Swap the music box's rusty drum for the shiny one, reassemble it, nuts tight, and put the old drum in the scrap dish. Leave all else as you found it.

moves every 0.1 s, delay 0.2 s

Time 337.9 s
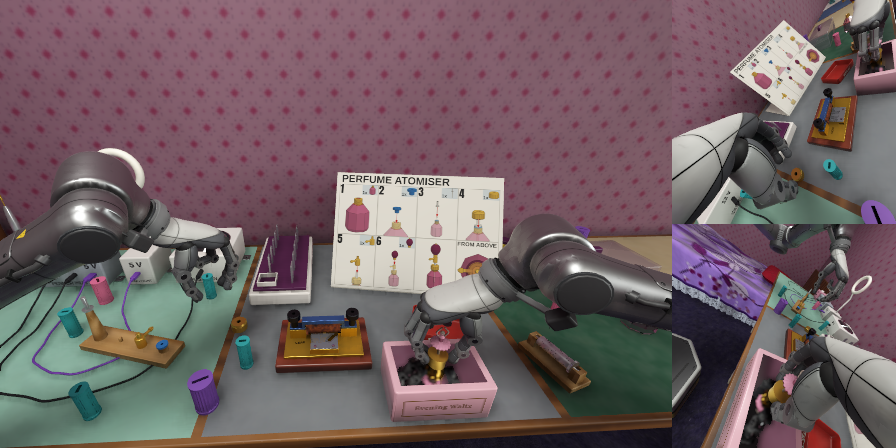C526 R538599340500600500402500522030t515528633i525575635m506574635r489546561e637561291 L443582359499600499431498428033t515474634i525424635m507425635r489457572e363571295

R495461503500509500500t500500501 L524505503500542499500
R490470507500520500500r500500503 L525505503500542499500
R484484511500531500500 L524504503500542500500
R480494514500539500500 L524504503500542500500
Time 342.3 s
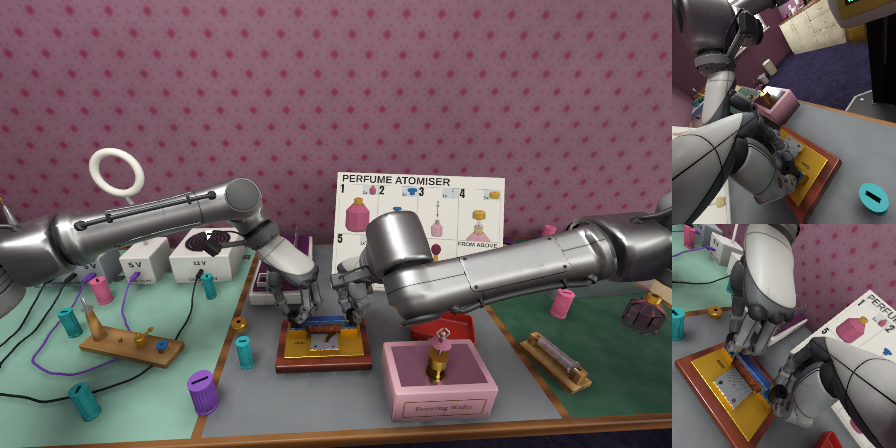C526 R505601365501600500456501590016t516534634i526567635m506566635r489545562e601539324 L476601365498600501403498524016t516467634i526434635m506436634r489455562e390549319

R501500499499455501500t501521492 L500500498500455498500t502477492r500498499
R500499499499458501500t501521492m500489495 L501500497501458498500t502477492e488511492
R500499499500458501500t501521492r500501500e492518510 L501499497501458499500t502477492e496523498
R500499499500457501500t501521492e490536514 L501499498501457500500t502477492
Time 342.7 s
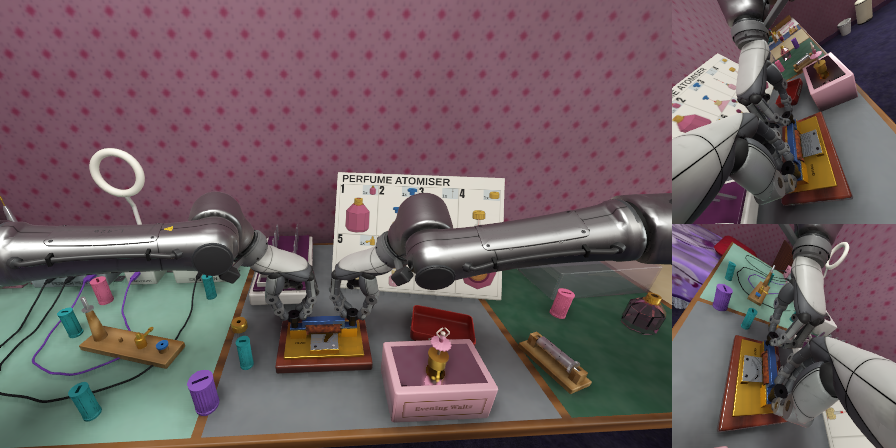C526 R505601366501600500408501540016t516535634i526568636m507567635r489546560e607532319 L476601365499600500410499456016t516467634i526434635m506436634r489454560e379542311

R501499498499453500500t501522492m500490496 L502500498501453500500t501477492
R500499498499448500500t501522492 L502500498501447500500t501477492
R500499498499444500500t501522492 L502500498500444500500t501477492
R500499498499444500500t501522492e448515524 L502500499500444500500t501477492e542497526
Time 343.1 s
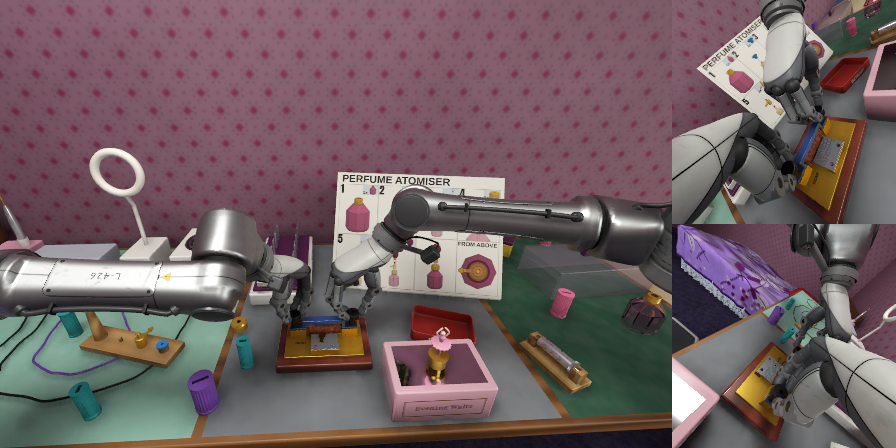C526 R505601366500600501403501476016t516534633i526567635m506566635r489547560e602542324 L476601364500600500456500410016t516466634i526434635m506436634r489453560e379549312

R500499498500444499500t501522492e443506521 L502500499501444500500t501477492e550492527
R500499498500444499500t501522492e442499517 L502499499501444501500t501477492e553478524
R501499498500460499500t501522492 L502499499500459502500t501477492e540474516
R501499498500482498500t501523492i498488496 L502499499500481502500t501477492
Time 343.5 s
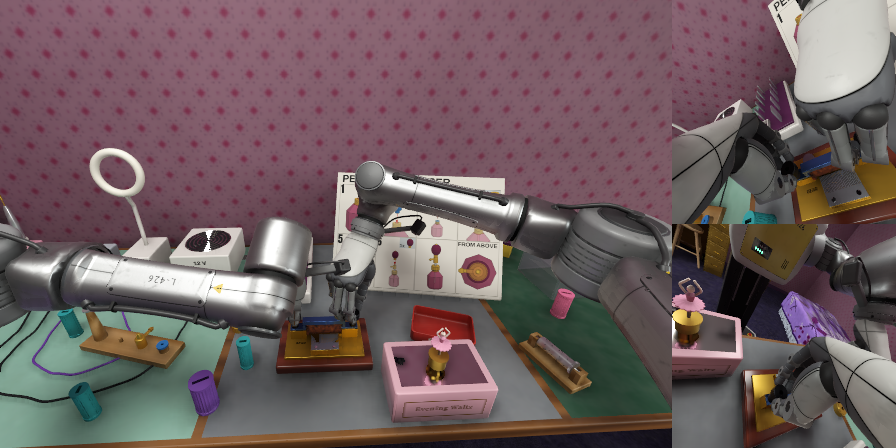C526 R505601366499600500450500413016t516534634i526567635m506565634r489547560e584549333 L476601364501600500534500406016t516467634i526434635m506436634r489453560e394549321

Rt501523492 Lt501477492
Rt501523492 Lt501477492
R501499499500500500500t500523492 Lt501477492
Rt500523492 Lt501477492
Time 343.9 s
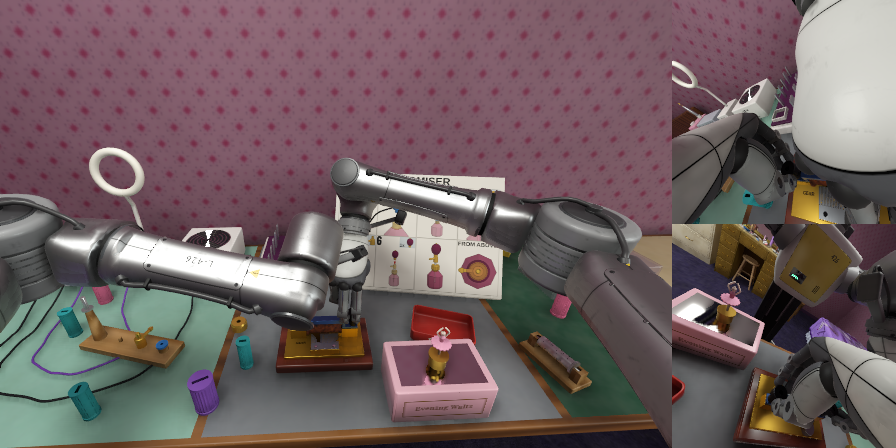C526 R505601365500600500475500403016t516533634i526566635m506565634r489547560e573547335 L476601364500600500558500418016t516467634i526434635m506436634r489453560e405542325

Rt500523492 Lt501477492
Rt500523492 Lt501477492
Rt500523492 Lt501477492
R501499499500500500500t500523492 Lt501477492
Rt500523492 Lt501477492
Rt500523492 Lt501477492
Rt500523492 Lt500477492
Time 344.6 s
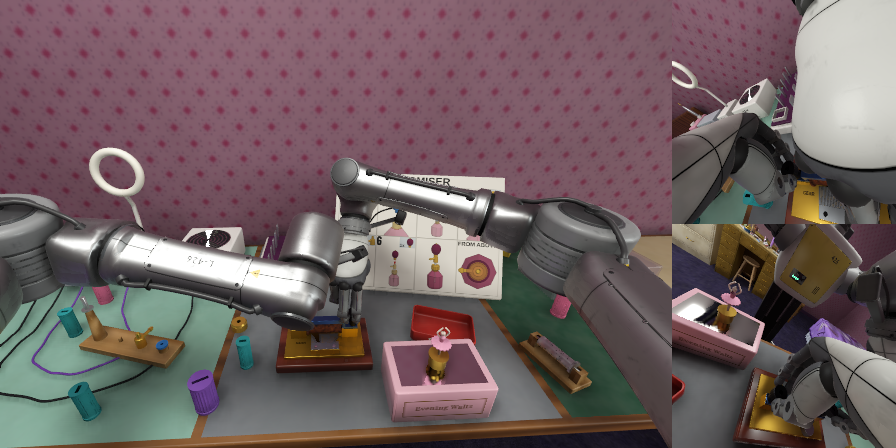C526 R505601366499600499475499403016t516533634i526566635m506565634r489547560e573548335 L476601364499600500558500418016t516467634i526434635m506436634r489453560e405542325

Rt500514496i499493498m500494498 Lt500486496i498508497m500505498
Rt500502500i500499500m500499500 Lt500498500i500501500m500501500
Rt500499500i500501500m500501500 Lt500501500i500499500m500499500
hold
Rt500500499i500501500 Lt500500499i500499500m500499500
Rt500499500i500501500m500501500 Lt500501500m500499500
Rt499496500i500504500m500504500 Lt499504500i500496500m500496500
Rt499495500i500506500m500508500r500498504 Lt499506500i500494500m500492500r500502504
Rm501507500r500499505 Lt499504500m501492500r500501505
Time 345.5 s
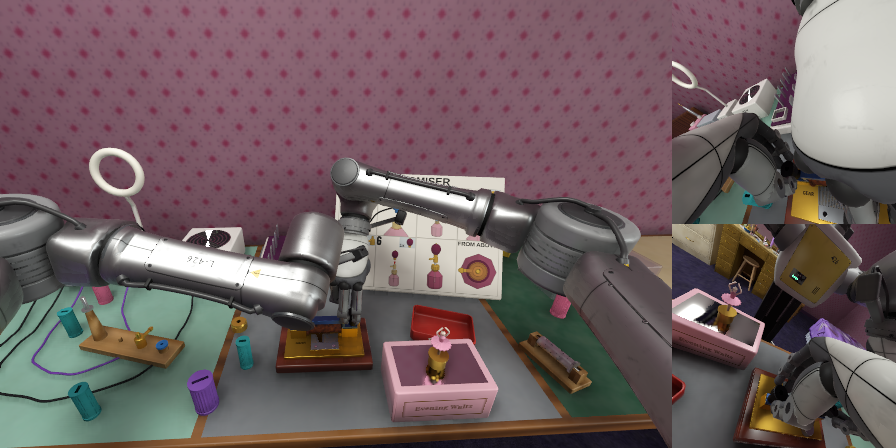C526 R505601366499600499475499403021t515531634i526569636m506567635r489547560e573548335 L477601364499600500558500418020t515469634i526431636m506433634r489453560e405542325

Rt500499500m501504500r500499506 Lm501496501r500501506
R500498499500501500500r500499506 L500498499500501500500r500501506
R500497499501504499500r500499505 L500497500500504500500r500501505e496494498
R500496499501514499500r500498504 L500496500500513500500t500499500r500502504e490491495
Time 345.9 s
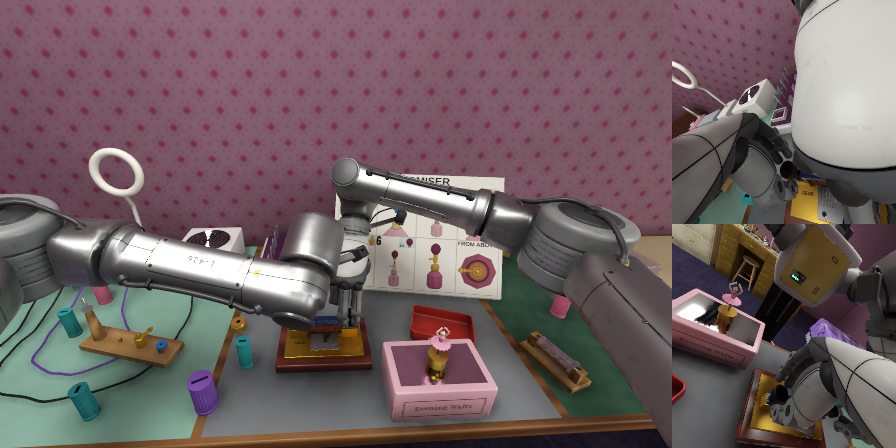C526 R505601366499600499475499403032t515526634i526574636m507575635r489546565e573548335 L477601364499600500558500418032t515474634i526426636m507425635r489454565e405542325

R500497499501532500500r500499502 L500497499500531500500e473495488
R501498499501547500500 L500498498500547499500
R501499498500554500500e549493483 L499499498500554499500
R500499499500556501500 L499499499500555499500
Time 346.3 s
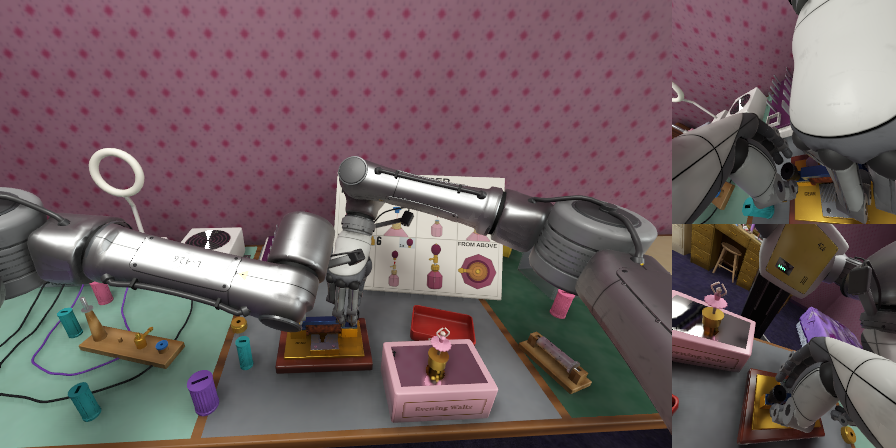C526 R505600366500600500454501411032t515527634i526575636m507575635r489543571e578546334 L477600364499600500538500408032t515473634i526426636m507426635r489457571e400539323

R500499499500556502500e544481478 L499499499500556499500e464499475
R501499499501553502500 L499499499500554499500
R501499499501548501500e523466480 L499498500501548498500
R501499498501545501500 L500498500500544498500
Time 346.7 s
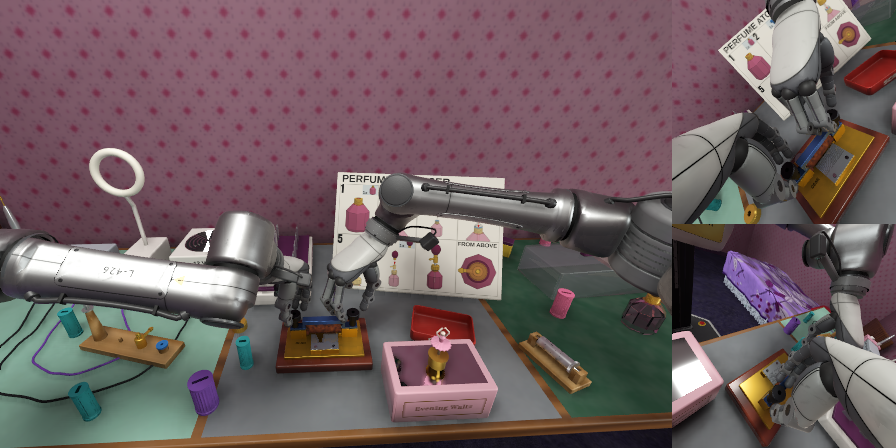C526 R505600366502600500405502470032t515527634i526575636m507575635r489543571e598541326 L477600364498600499461499408031t515473634i526425636m507426635r489457571e382540313

R500499498501542501500 L499499500500542499500
R500499497500541501500e504488494 L500499500500541500500
R500500498500541501500 L501499500500541500500e514505512
R500500498501546501500 L501499499499546500500
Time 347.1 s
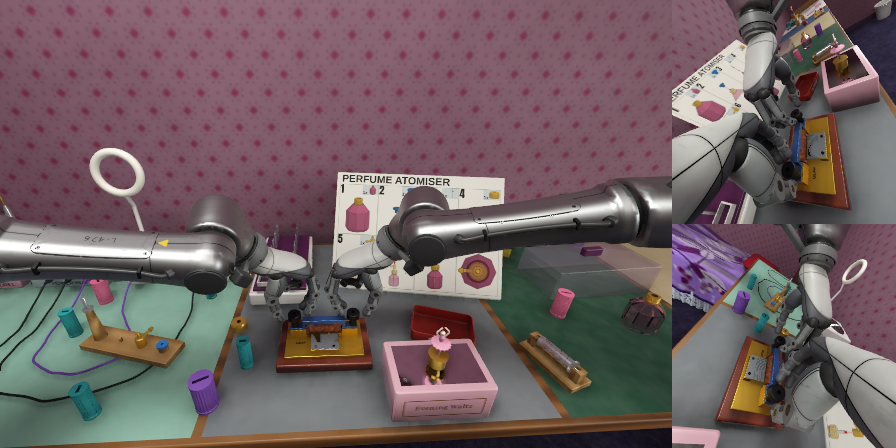C526 R505600366502600500406502535032t515527634i526575636m507575635r489543571e605528319 L476600365499600500413499451031t515473634i526425636m507426635r489457571e379535310

R499500499501552501500e485514513 L501499498498552500500
R499499500502555500500 L501498498498555500500
R499499499501555500500e460499521 L501498498499555500500e546519528
R499499498501555499500 L500499498499555500500
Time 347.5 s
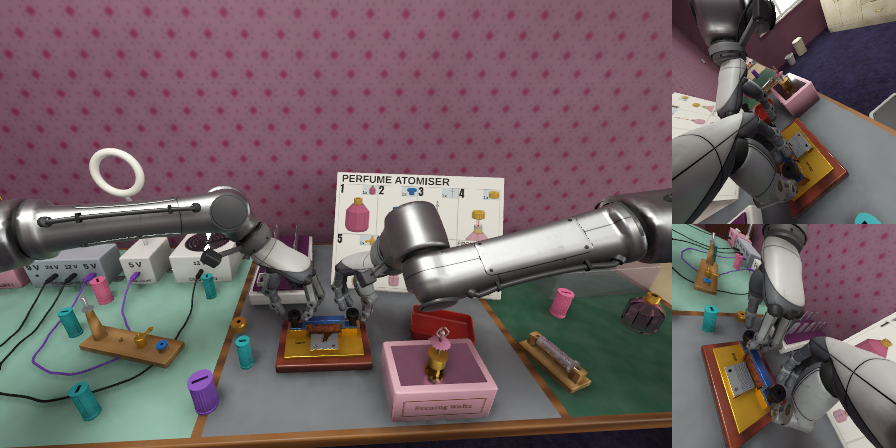C526 R505600366500600499448501586032t515527634i526575636m507575635r489543571e603530321 L476600365499600501401499515031t515473634i526425636m507426635r489457571e386541316

R499499498500552499500e449494519 L500499498499553501500e553509524
R500501498500541498500 L500502498499542502500
R500502499500527498500 L501502499500527502500
R500502498500513498500 L501501498500513501500
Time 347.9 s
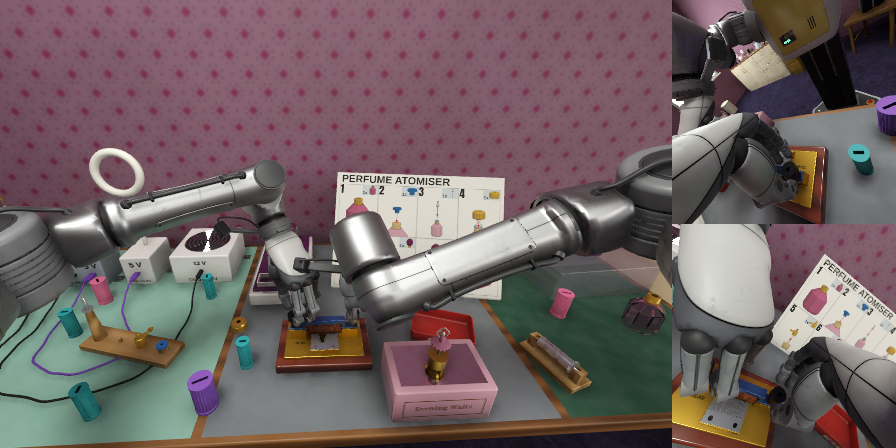C526 R505600366498600500524501597032t515527634i526575636m507575635r489543571e586529329 L476600364501600501441500581031t515473634i526425636m507426635r489457571e404547325

R500501498500504499500 L500500499500505501500
hold
R500499499
Ri499497500m500499501 Li500503500m500502500
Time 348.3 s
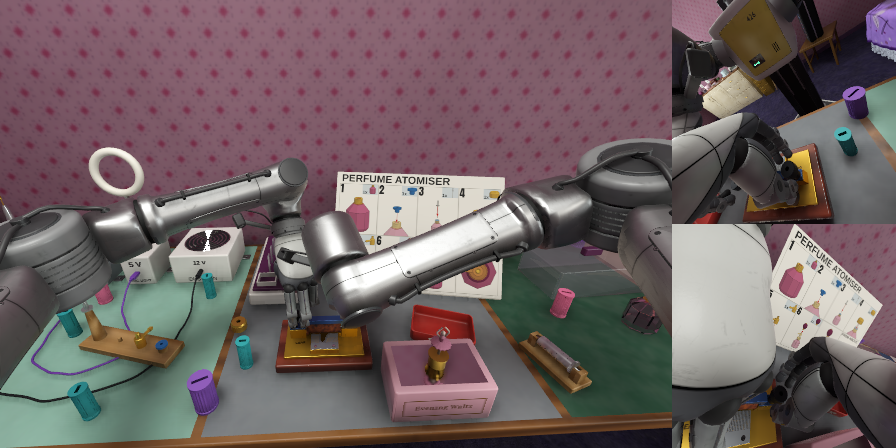C526 R505601366500600500547500588032t515527634i526575636m507575635r489543571e579528331 L477601364501600500463500593031t515473634i526425636m507426635r489457571e411548328

Rt501504501i499494500m500495501 Lt501496501i500506500m500505500
Rt501507501i500494500m500492500 Lt501493501i500507500m500505500
Ri500494499 Lt501494500i500507499m500505500
Rt500501500i500497500 Lt501495500m500505500
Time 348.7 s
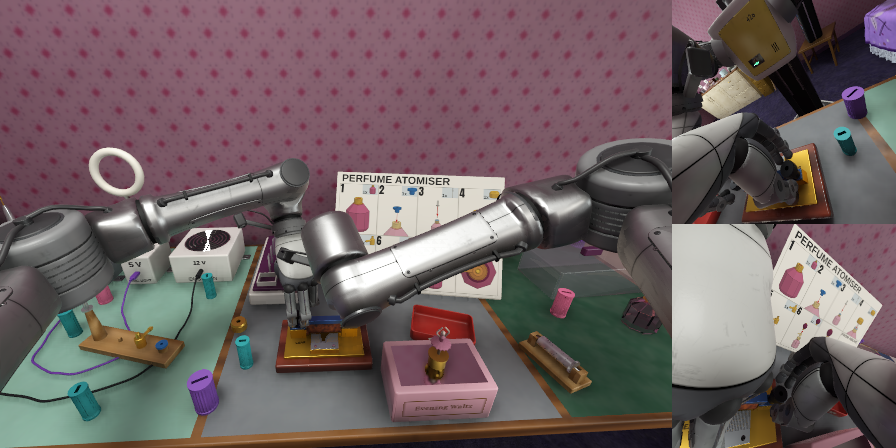C526 R505601366500600500547500588029t515528634i525572636m507574636r489543571e579528331 L477601365500600500464500593028t515472634i526428636m507428635r489457571e411548328

Rt500504498i500498499m500499499 Lt500497499i499503499m500501499
Rt501510497i499496499m500497499r500500497 Lt501492498i499504499m500502499r500500499
Rt501515495i499494498m499495497 Lt501488496i498506498m500503498r500500497
R500499499500499500500t501514496r500500497 L500499498500498500500t501489497
R500499499500493500500t501515496i499494498m500495498r500500497 L500499498500492500500t501490497i499507498m500504498r500500497
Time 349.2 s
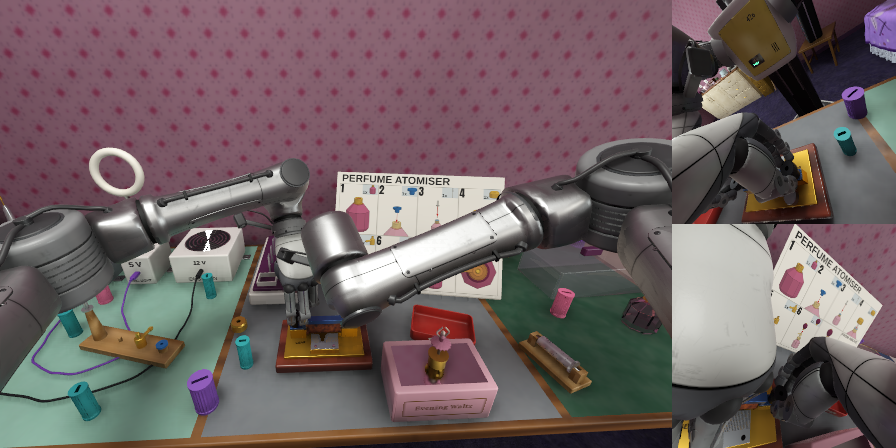C526 R505601366500600500547500588020t515531634i526567635m507567635r489543570e579528331 L477601365500600500464500593019t516468635i526432636m507432635r489457571e411548328

R500499500500483500500t501514496r500500497 L500499499500483500500t501490498m500504499r500500497e488498496
R500499500500467500500t501514496r500500497 L500499499500467500500t501490497r500500497
R500499500500452500500t501514496r500501497e544505485 L500499499500452500500t501489497i499506499r500500497e458494483
R500499499500445501500t501514496r500501497 L500499499500445499500t501488497r500499497
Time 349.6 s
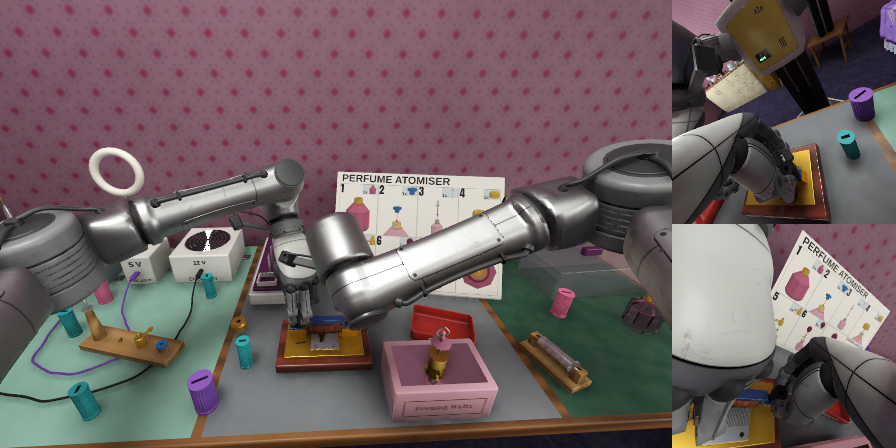C526 R505601366500600500537500593018t516532634i525566635m507566634r489544566e582529330 L477601364500600500453500588018t516467634i526433635m507433635r489457567e408547327

R501499499500444501500t501514496r500501497e545504479 L500499499501444499500t501487496i498507498r500499497
R501499499500444501500t501514496r500501498 L500499499501445499500t501485496m499504498
R501499499500446501500t500514496 L499499499501446499500t501485496i498508498m499505498r500499498e471470476
R501499499500452502500t500513496i499493498r500501499e507481490 L500499499501453499500t501485496e483464480
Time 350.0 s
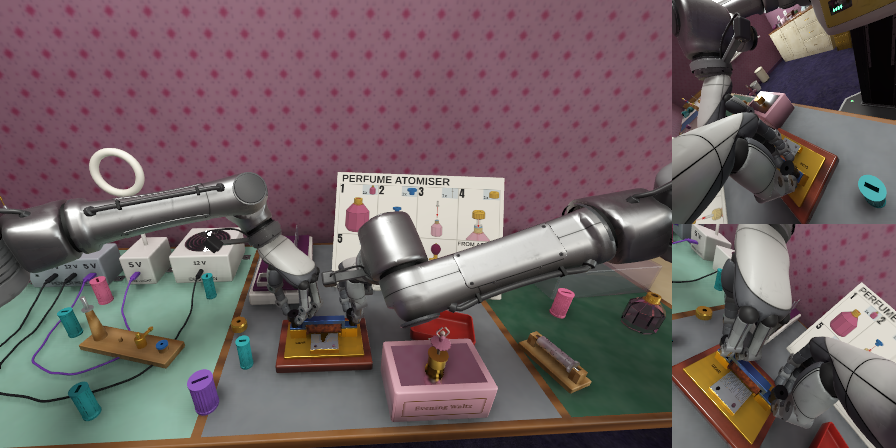C526 R505601366501600499466501594018t516532634i525566635m507566634r489545562e599530323 L476601365498600500406499533017t516467634i526433636m507433635r489456563e390543319

R501499500500459502500t500513496r500501499 L500499499501460499500t501485496r500499499
R501499501500463501500t500513497 L500499499501463499500t501485495i498508497r500498499e497479491
R500499501500463500500t500512497e494513508 L500500499501463499500t501485496m500504499
R500499500500462500500t500512497e499542514 L501500499501462499500t501485496
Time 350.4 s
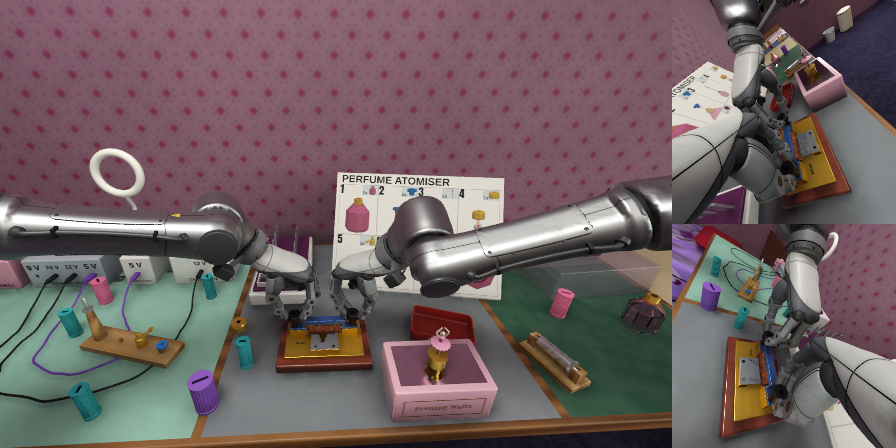C526 R505601366501600500413501550017t516533634i526567635m507566634r489546561e604524319 L476601365498600500406498466017t516467634i526433636m506434635r489455561e382530310

R500499499499459500500t500513497e494552518 L501499499500459499500t500486496i499509497
R501499499499453500500t500513497 L501500499500453500500t500486496
R500499499499447500500t500512497i499492498 L501500499501447500500t500486496e525507520
R500500499499444500500t500511496 L501499499501444500500t500485496
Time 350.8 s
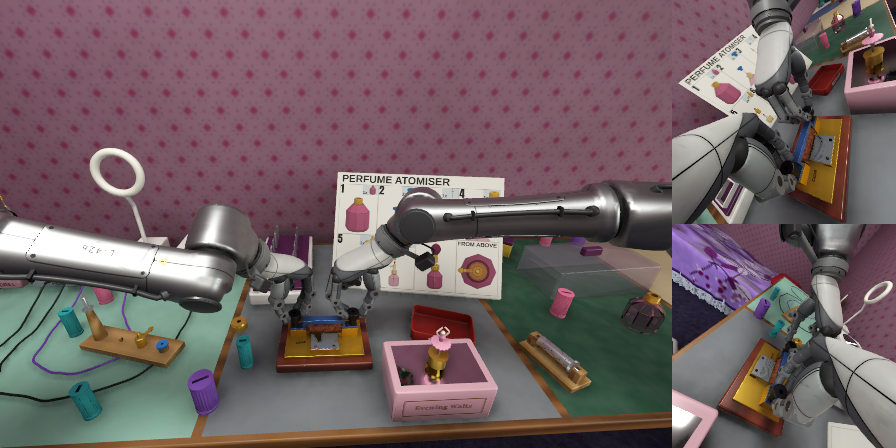C526 R505601366501600501400501497017t516534634i526567635m507566634r489546560e602535323 L476601364500600500438500421017t516467634i526433636m506433635r489453560e381530310

R500500498499443500500t499511496i498491497e447518523 L501499500500443501500t500485496
R500500498499443500500t499511496e442506520 L501499500500443501500t500485496
R500499499500447499500t499512497 L501499500500447502500t500485495e551496522
R501499499500466499500t500512497i499492498 L501499499500466502500t500485495i498507498
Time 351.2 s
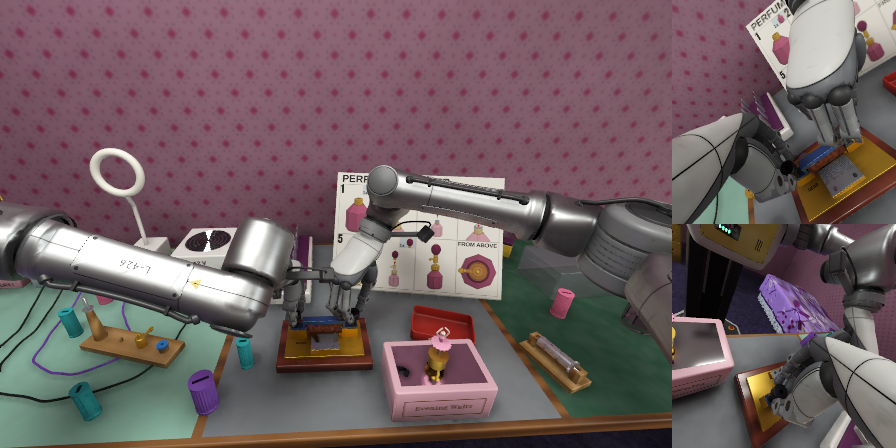C526 R505601366500600501431500428017t516534634i526567635m507567635r489546560e587546332 L477601364501600500511500401017t516467634i526434635m506434635r489453560e393531318

R501499499500486499500t499512497 Lt500485495m501503498
Rt499512497 Lt500484495
Rt499512496 Lt500485496
R501499499500501499500t499509498i499494498m500496499 Lt500489497i499506498m500503499
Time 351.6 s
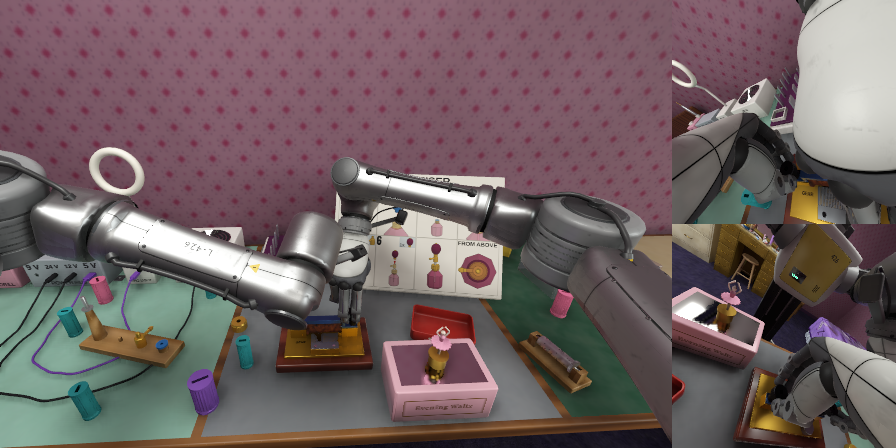C526 R505601366499600500475500403017t516533634i526567635m507566634r489546560e573546335 L477601364501600500558500418017t516467634i526434635m506434635r489453560e407529324

R501497499500503499500t500503499i500498499m500499499 L500497500500502501500t500496499i500502499m500501500
R501496499500509500500t500499500i500501500m500501500 L500495500500508500500t500501500i500499500m499500500
R501496499500526500500e521496495 L500495500499526500500m500499500
R501497499500544500500t500499500i500501500e539494489 L500497499499544500500
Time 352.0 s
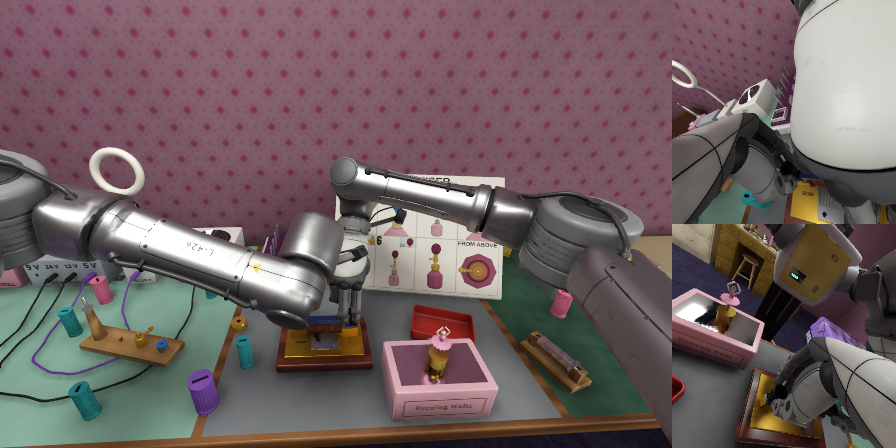C526 R505600366500600500474500404018t516533634i526567635m507567635r489546560e573545335 L477601364500600501557501418018t516468634i526433635m507433635r489453560e407529324

R501498499500553500500t500499500m500500499 L500499498500554500500t500500499i500498500m500499500
R501498499500555501500t500497500i500503500m500502500e549487480 L499500498500555500500t500502500i500496500m500497500e454507476
R500499499501556501500t499495500i499506500m500506500r500499503 L499500499500556500500t499506500i500493500m500494500r500501503
R501498499501555501500t499496500m500506500r500498506 L499499499500555499500t499505500r500503506
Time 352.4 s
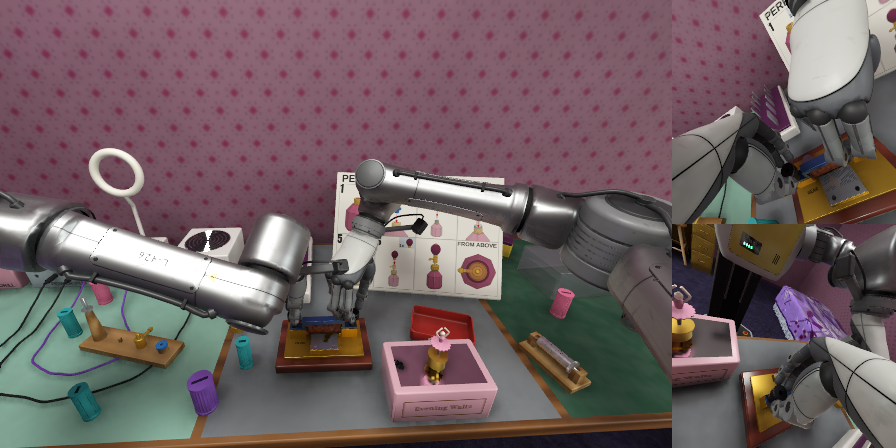C526 R505600366501600500429501430021t515531634i526569635m507569635r489546560e586543331 L477600364500600500507500400021t515469634i526432635m507431635r489453560e393531318

R501498498501550502500m500504500r500497507e526469479 L499498499500549499500t500502500r500503507e483492485
R500498498501544502500r500499506e512461482 L499498500500543499500r500502507e497479491
R500499498501540502500r500500505 L499499501500540499500
R500499497500538501500 L499498501500538499500r500500503e507493503
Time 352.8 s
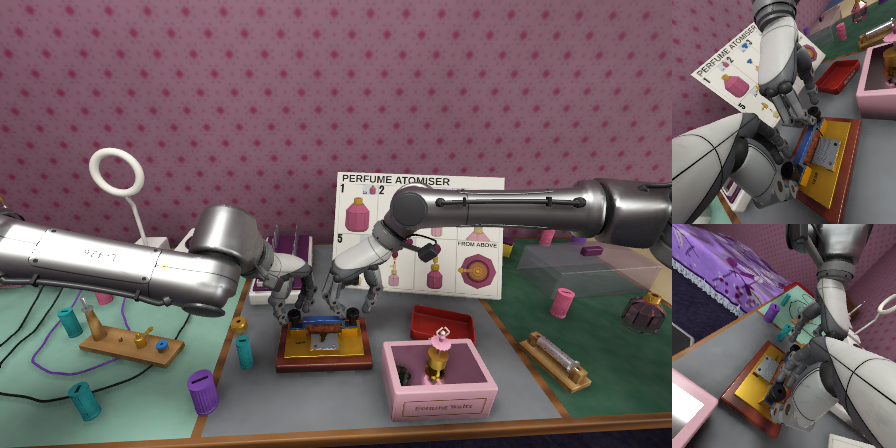C526 R505600366502600500400502500032t515527634i525575636m507575635r489544566e602532322 L477600364499600500436499423032t514474634i526426635m507426635r489456566e381529310

R499499497500536501500r500500502e508510498 L501498501500536499500e503521510
R499499498501538501500 L502499499499538500500r500500501e502547516
R500500499501546501500e500527509 L500500499499546501500
R499499499501552501500 L500499499499553500500
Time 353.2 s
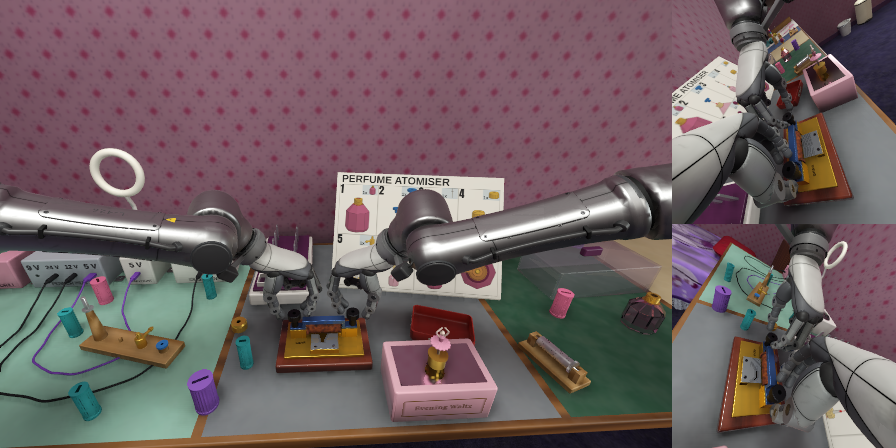C526 R505600366501600499415502552032t515527634i525575636m507575635r489544571e604524319 L476600365499600501405500469032t515474634i526425635m507426635r489457571e382527310

R499499499501555500500e471507519 L501499498499555500500
R499499499501556500500 L501499498499556500500
R499498498501555499500 L500499498499556501500
R499500498500551499500e450491518 L500500498499551501500e552504522
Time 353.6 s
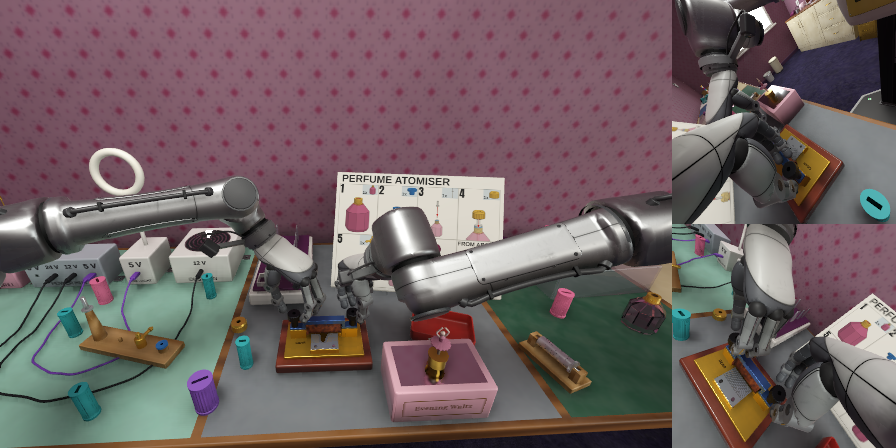C526 R505600366500600499470501595032t515527634i525575636m507575635r489544571e599531323 L476600365500600501408500538032t515473634i526425635m507426635r489457571e390543319

R499501498500538498500e458487512 L500501499499538502500
R500501498500524498500 L500501498500524502500
R500501498500511499500 L500501498500512502500
L500500499
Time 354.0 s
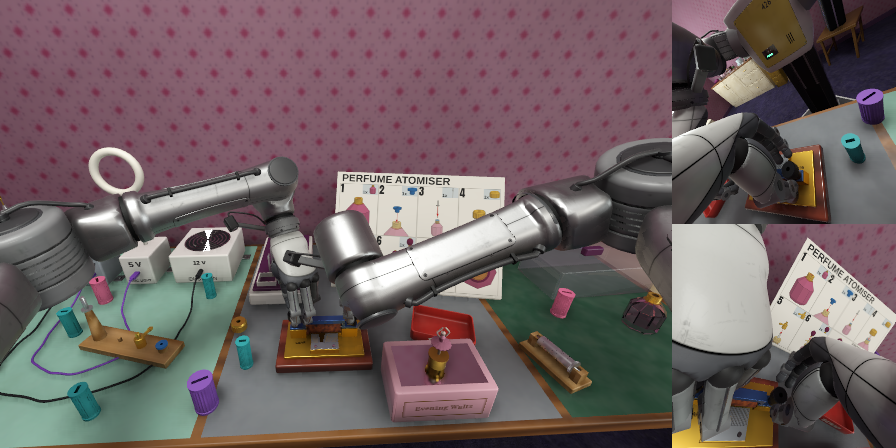C526 R505600366499600500539500592032t515527634i525575636m507575635r489544571e582527330 L477600364501600500454501589032t515473634i526425635m507425635r489457571e408546327

R500499499500500499500
hold
R500499498t500502500i500497500m500498500 Lt500498500i500503500m500502500
Rt501505500i500494500m500495500 Lt501494500i500505500m500505500
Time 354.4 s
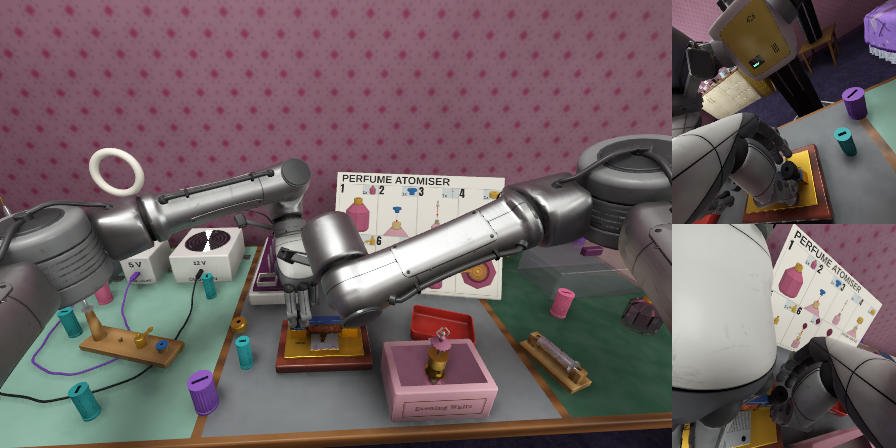C526 R505601366500600500548500588032t515527634i525575636m507575635r489544571e578527331 L477601364500600500464500593032t515473634i526425635m507425635r489457571e411547328

Rt501508500m500492500 Li500505500m500508500
Rt501504500i500495500m500496500 Li499505500m500504500
Rt500498500i500495500m500496500 Lt500501500i500505500m500505500
Rt500502499i500499499m499500500 Lt500498500i500501500m500501500
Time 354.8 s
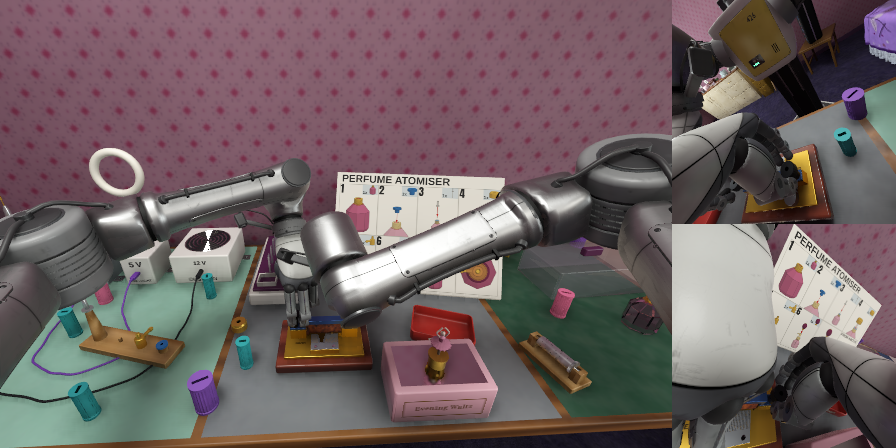C526 R505601366500600500548500588023t515531634i525570636m507570635r489544571e578527331 L477601364500600500464500593023t515469634i526430635m507430635r489457571e412546328

Rt501508498i500497499m500498499r500500499 Lt501493498i499502499m500502499r500500498
Rt501512497i499496498m500497498r500500497 Lt501490497i499503498m500503498r500500497
R500499499500498500500t500508498i500497499m500498499 L500499499500497500500t501491497m500504498r500500497
R500499500500491500500t500508498i499497499m500498499r500500497 L500499499500491500500t500490498i499505499m500505499r500500497
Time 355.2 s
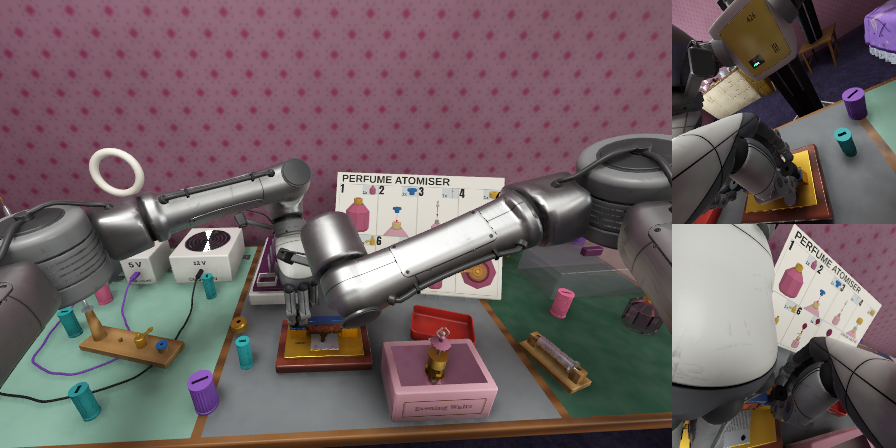C526 R505601366500600500547500588020t515532634i526567635m507567634r489544570e578527331 L477601364500600500464500593019t516468634i525432635m507433635r489457570e412546328

R500499500500480500500t500509498i499496499m500497499r500500497 L500499498501480500500t500490498m500505499r500500497
R501499499500464500500t501511497r500500497e534504490 L500499498501464500500t500490498i499506499r500500497e469495488
R501499499500451501500t501513497i500496499m500496499r500500497 L499499499501451499500t501488497m499505498r500499497
R501499499500444501500t501514497i500495499r500501497e549507480 L499499499500445499500t501486496i499506498m499506497r500499497e453488477
